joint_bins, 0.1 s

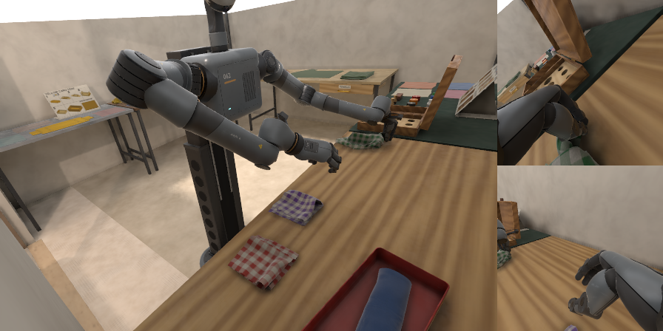R joints 88 78 -120 123 -35 -10 167, 473 -45 995, -9 58 -81, 96 27 9, 36, tips 17 21 124, 26 73 124, 6 73 125, -15 73 121. L joints 16 49 -17 68 15 -72 86, 544 617 829, 0 1 -100, -20 -98 -1, 0, tips 15 -37 125, 24 -50 125, 6 -48 125, -13 -48 121. Torso joints 705. Base. Camera 749 -716 1379, -58 66 -47, 78 61 -11

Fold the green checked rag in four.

128 128 128 128 128 128 128 94 128 128 128 128 128 128 128 128 128 128 128 128 126 131 131 135 130 125 124 0 128 128 128 128 128 128 128 128 128 128 128 128 128 128 128 128
